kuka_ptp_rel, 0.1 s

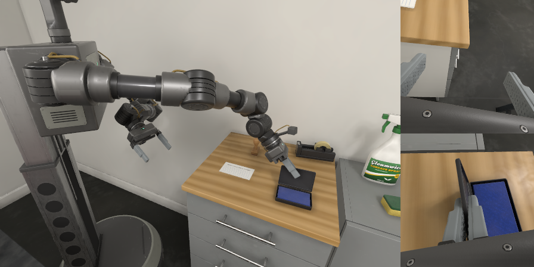R joints 86 13 -123 39 -62 -23 -23, 763 -416 68, 42 -59 -69, -63 -73 24, 5. L joints 43 2 -91 125 -13 -81 -113, 317 -169 97, 47 -67 -57, -81 -59 2, 106. Torso joints 742. Camera 283 -891 516, 25 86 -44, 96 -29 -2

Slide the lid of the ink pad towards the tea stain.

R: PTP_REL {A1 -0.08, A2 -0.11, A3 -0.03, A4 -0.40, A5 0.12, A6 0.18, A7 -0.23}
R: GRIP(45.1)
L: PTP_REL {A1 -0.12, A2 -0.05, A3 0.15, A4 -0.02, A5 -0.07, A6 -0.05, A7 -0.12}
